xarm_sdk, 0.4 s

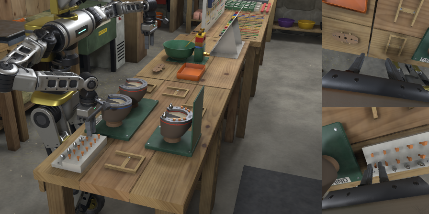R 282 -315 918, 0 0 -100, -5 -100 0, 17. L 300 390 1063, 0 0 -100, -7 -100 0, 60. Base. Camera 864 -1457 1653, -23 87 -44, 96 27 2
right.set_servo_cartesian([281.6, -315.0, 918.2, 180.0, 0.1, -2.8])
right.set_gripper_position(131)
left.set_servo_cartesian([300.1, 390.1, 1063.2, -179.8, 0.0, -4.1])
left.set_gripper_position(460)
base.move(0.0, 0.0, 0.0)

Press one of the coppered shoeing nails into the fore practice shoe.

right.set_servo_cartesian([281.5, -315.0, 915.6, 180.0, 0.0, -2.8])
left.set_servo_cartesian([300.0, 390.1, 1063.2, -179.8, 0.0, -4.1])
base.move(0.1, 0.0, 0.0)
